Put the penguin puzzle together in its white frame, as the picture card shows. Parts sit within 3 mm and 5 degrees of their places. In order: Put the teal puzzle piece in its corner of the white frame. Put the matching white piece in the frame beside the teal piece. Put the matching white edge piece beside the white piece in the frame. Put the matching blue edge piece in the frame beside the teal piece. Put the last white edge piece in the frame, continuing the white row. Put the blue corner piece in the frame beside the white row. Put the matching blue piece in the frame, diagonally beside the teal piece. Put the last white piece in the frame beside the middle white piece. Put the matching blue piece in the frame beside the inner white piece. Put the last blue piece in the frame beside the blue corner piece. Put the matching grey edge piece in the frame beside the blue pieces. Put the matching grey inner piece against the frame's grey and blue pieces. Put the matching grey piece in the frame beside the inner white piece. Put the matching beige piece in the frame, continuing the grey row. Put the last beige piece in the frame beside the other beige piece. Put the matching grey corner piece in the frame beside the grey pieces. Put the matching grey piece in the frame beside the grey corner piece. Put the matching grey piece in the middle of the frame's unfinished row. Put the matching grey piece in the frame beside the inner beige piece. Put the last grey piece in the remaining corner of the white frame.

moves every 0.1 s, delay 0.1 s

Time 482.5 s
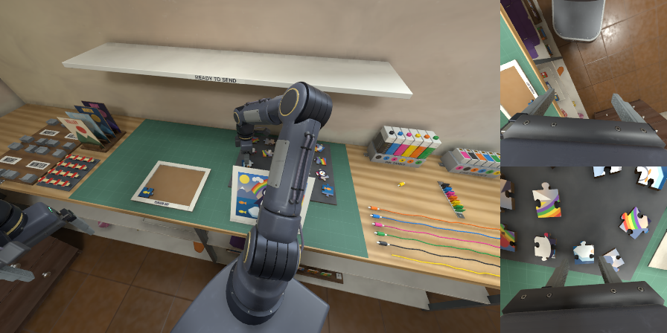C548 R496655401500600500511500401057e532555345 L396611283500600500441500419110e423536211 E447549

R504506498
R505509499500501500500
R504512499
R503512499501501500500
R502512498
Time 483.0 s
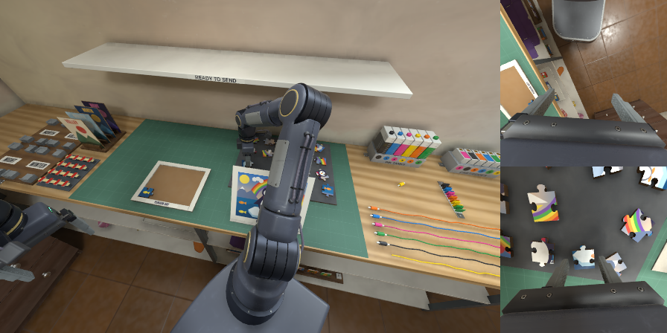C548 R497659401500600499509499400057e532557346 L396611283500600500441500419110e423536211 E447549

R501510498
R500507499
R500503499
R500501499
hold
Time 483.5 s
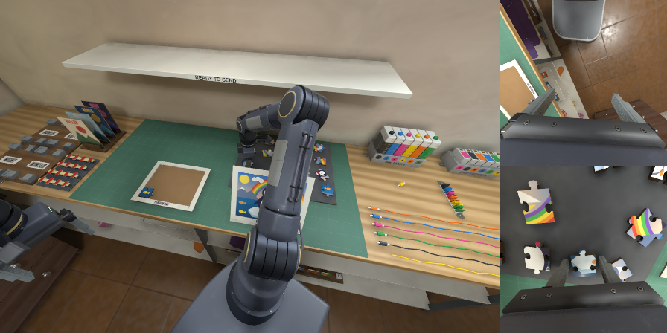C548 R498664401500600500508500400057e532559348 L396611283500600500441500419110e423536211 E447549

R500499499
hold
R500498499500500500460
R500498499500500500460
R500499499500500500460
R500499499500500500460
R500499499500500500490
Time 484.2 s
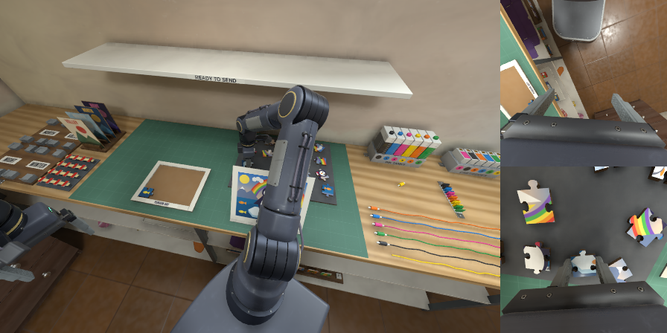C548 R498664401500600500508500400045e532559348 L396611283500600500441500419110e423536211 E447549

R500499499500500500490
R500498498500500500490
R500493498
R497487497500499500500
R490481494500496500500
R479480490500492500500
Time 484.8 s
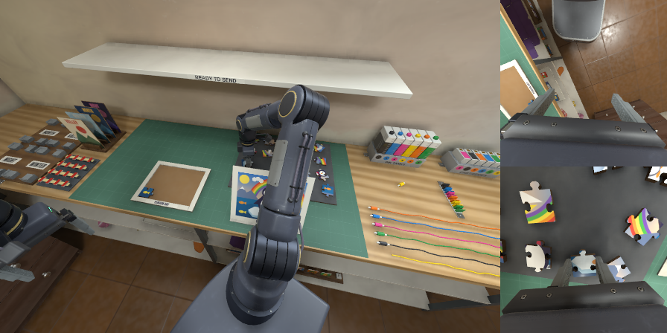C548 R497662401500600500509500400044e532558347 L396611283500600500441500419110e423536211 E447549

R466483484500487500500
R454488480500482500500
R445493475500478500500
R440496473500477500500
R438497473500476501500
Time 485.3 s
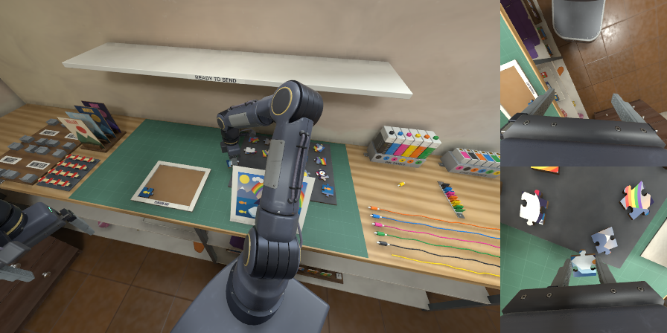C548 R479655393500600500534500406044e526555346 L396611283500600500441500419110e423536211 E447549

R440498473500477501500e476511513
R440499473500477500500
R439499473500477500500
R439499473500476501500
R439499473501476501500
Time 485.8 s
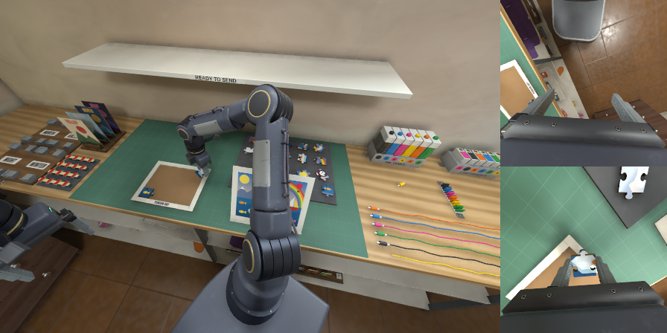C548 R447655378501600499570499429044e511560352 L396611283500600500441500419110e423536211 E447549

R439501472501476501500
R440502473500477500500
R445505476500479500500
R450508478500481501500e458525500
R462509482500485501500e467522499
